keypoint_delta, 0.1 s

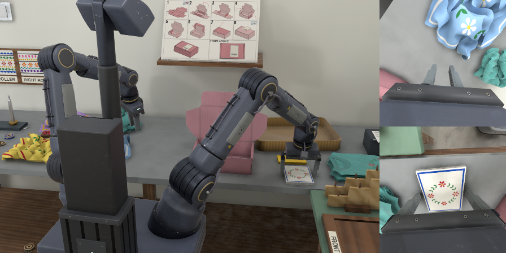R 401 777 1395, 2 98 20, -100 1 9, 110. L -227 663 1584, 6 97 23, -61 -15 78, 30. Base. Camera 801, 0 39 92, 100 1 0

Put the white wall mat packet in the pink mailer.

R500507500499500501499500501 L500500500 B500500500
